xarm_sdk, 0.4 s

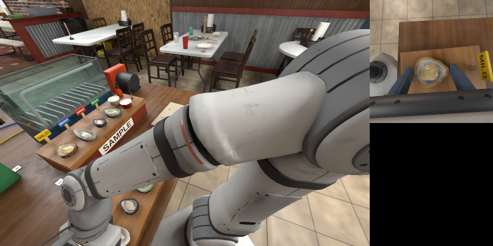R 92 302 45, -39 34 -86, 67 74 -1, 69. Base. Camera -1 115 498, 67 -31 -68, -42 -91 0
arm.set_servo_cartesian([92.1, 302.2, 44.6, -179.3, -31.1, 137.2])
arm.set_gripper_position(537)
base.move(0.0, 0.0, 0.0)

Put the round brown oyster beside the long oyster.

arm.set_servo_cartesian([92.4, 302.0, 55.3, -179.3, -31.1, 137.2])
arm.set_gripper_position(609)
base.move(0.1, 0.0, 0.0)
